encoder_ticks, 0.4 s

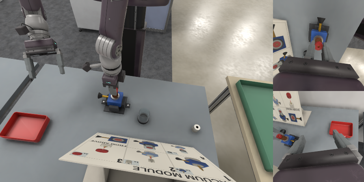R joints 21 15 90 65 130 46 10, 475 -219 1026, 73 31 -61, 39 -92 0, 94. L joints -21 55 30 73 1 22 107, 455 32 951, -1 0 -100, -100 5 1, 26. Torso joints 915. Base. Camera 800 145 1449, -58 -3 -82, -13 99 6
2290,2215,3070,2792,3524,2570,2156,94,1805,2668,2395,2878,2058,2302,3271,26,915,0,0,2048

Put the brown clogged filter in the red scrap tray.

2290,2214,3070,2792,3525,2569,2156,94,1806,2661,2397,2885,2062,2298,3689,0,915,0,0,2048
